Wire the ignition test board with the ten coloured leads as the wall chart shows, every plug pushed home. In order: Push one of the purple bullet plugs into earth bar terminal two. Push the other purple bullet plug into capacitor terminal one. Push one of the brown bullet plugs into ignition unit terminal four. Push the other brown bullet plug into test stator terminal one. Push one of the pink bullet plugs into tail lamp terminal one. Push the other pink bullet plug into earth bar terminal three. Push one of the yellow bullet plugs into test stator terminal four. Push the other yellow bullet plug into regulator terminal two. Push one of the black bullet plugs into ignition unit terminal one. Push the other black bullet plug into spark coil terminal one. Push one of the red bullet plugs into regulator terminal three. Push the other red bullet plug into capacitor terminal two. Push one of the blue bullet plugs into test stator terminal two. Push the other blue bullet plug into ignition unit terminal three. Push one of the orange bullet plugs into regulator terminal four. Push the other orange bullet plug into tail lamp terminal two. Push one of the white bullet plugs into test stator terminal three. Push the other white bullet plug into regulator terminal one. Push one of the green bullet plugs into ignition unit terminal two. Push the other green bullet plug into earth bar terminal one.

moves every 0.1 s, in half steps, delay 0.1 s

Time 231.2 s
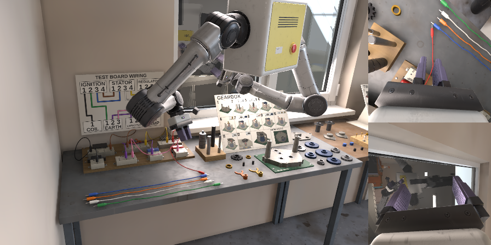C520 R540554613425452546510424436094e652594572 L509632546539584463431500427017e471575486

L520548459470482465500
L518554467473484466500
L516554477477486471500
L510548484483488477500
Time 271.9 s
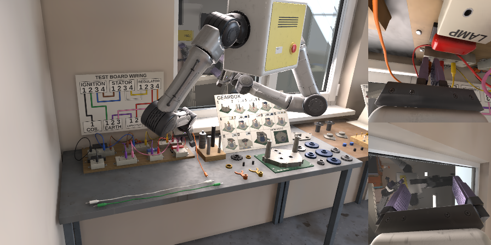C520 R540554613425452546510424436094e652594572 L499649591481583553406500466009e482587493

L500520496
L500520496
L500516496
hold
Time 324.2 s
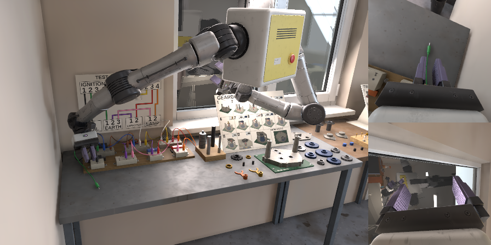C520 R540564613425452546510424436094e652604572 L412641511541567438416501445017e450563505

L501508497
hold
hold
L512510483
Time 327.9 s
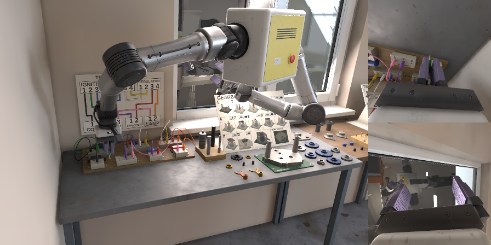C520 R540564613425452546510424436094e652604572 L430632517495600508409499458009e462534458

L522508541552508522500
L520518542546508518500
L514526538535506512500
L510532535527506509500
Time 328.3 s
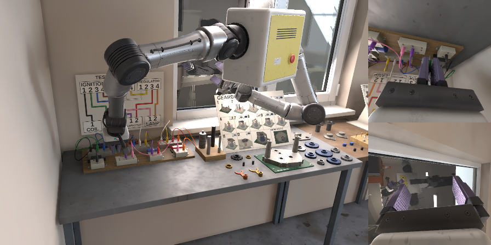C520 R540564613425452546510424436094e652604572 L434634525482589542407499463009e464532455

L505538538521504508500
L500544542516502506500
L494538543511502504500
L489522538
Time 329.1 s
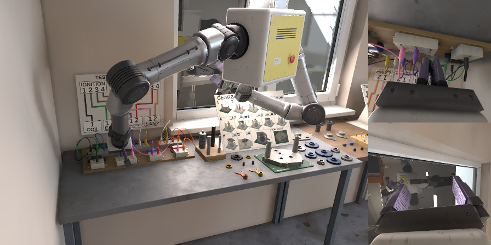C520 R540564613425452546510424436094e652604572 L433645539479579558406500466009e462548461

hold
L501504497
L503508496502498499500
L504510498
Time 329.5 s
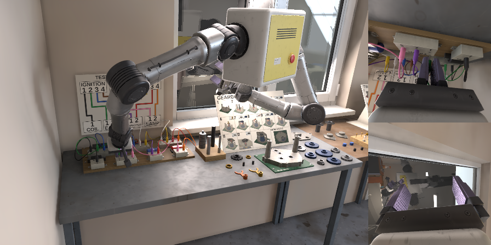C520 R540564613425452546510424436094e652604572 L434645539479579558406500466009e462548461

L500508500
L498508501
L500508500
hold
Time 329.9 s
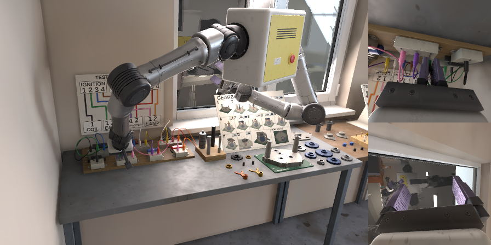C520 R540564613425452546510424436094e652604572 L434647539479578559406501466009e463550461

hold
hold
L500508500496500500500
L502512499
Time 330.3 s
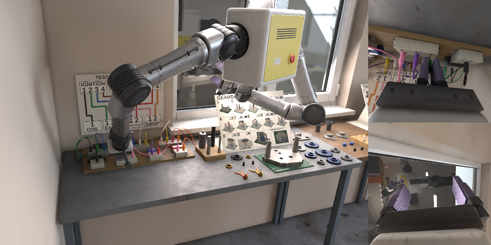C520 R540564613425452546510424436094e652604572 L434648539479578559406501466009e463550461

L504516498496500500500
L504518498495500498500
L504520498
L505520497
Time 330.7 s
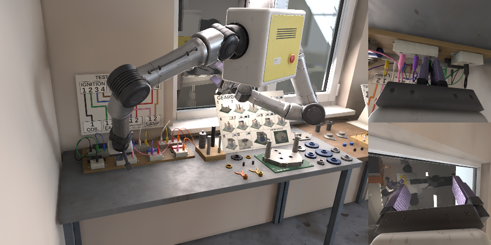C520 R540564613425452546510424436094e652604572 L434649539479579557406500466009e463551462

L505516496
hold
hold
L503506496
L501502497497498499510
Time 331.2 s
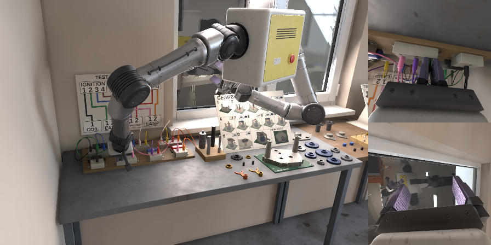C520 R540564613425452546510424436094e652604572 L434650539479579558406500466009e463551462

L501500497497500499508
hold
hold
L500500500
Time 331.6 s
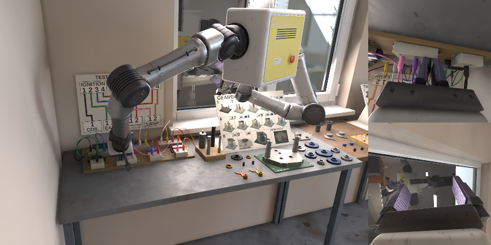C520 R540564613425452546510424436094e652604572 L434650539480580557406500466017e462551463

hold
hold
hold
hold
hold
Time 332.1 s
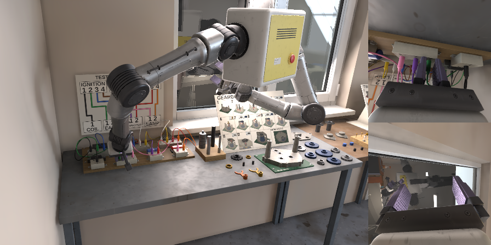C520 R540564613425452546510424436094e652604572 L434650538480580556406500466017e462551463

L503482496
L503462492497500499528
L501442488495500498500
L502426490492500497500
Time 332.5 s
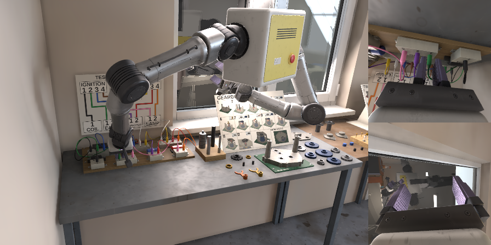C520 R540564613425452546510424436094e652604572 L434645537480581555406500466017e462547462

L513416485489500496500
L525414477487500495500
L541422465486500493500
L553430457486500493500
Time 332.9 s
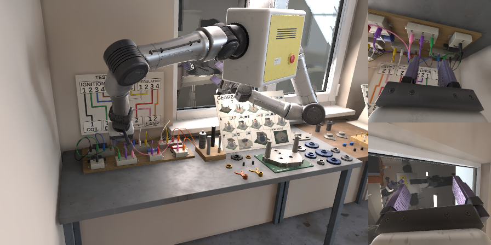C520 R540564613425452546510424436094e652604572 L438627533482586548406500466045e463533456

L564442447484500494500
L568452443484500494500
L562462448488500494500
L550470461491500495500
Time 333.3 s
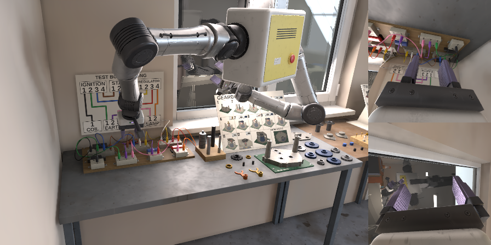C520 R540564613425452546510424436094e652604572 L451615522486591538406500465045e470518448

L529484477
hold
hold
hold
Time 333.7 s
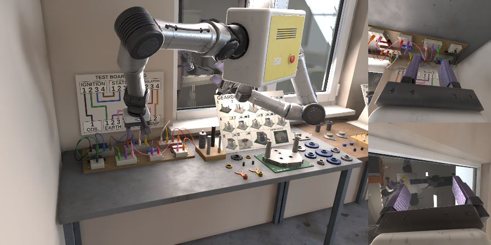C520 R540564613425452546510424436094e652604572 L456612518487592536406500465045e474512445

L500500500
hold
hold
hold
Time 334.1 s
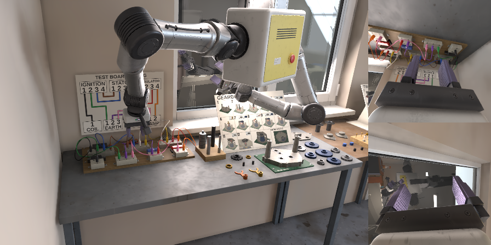C520 R540564613425452546510424436094e652604572 L456612518487592536406500465045e474512445

hold
hold
hold
hold
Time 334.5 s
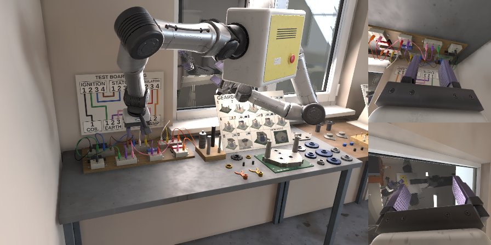C520 R540564613425452546510424436094e652604572 L456612518487592536406500465045e474512445

done
